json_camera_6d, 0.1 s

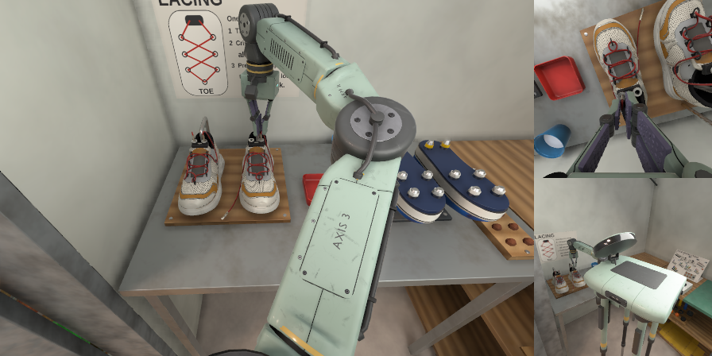R -16 -141 661, 0 75 66, -96 -17 20, 7. Base. Head -17 41. Camera 523, 0 -75 -66
{"arm": {"position": [-0.016, -0.141, 0.661], "rotation": [-0.265, 0.636, -0.724, -0.964, -0.175, 0.199], "gripper": 0.007}, "base": [0.000, 0.000, 0.000], "head": [-0.299, 0.722]}

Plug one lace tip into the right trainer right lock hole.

{"arm": {"position": [-0.016, -0.140, 0.662], "rotation": [-0.265, 0.637, -0.724, -0.964, -0.175, 0.200], "gripper": 0.016}, "base": [0.000, 0.000, 0.000], "head": [-0.298, 0.721]}
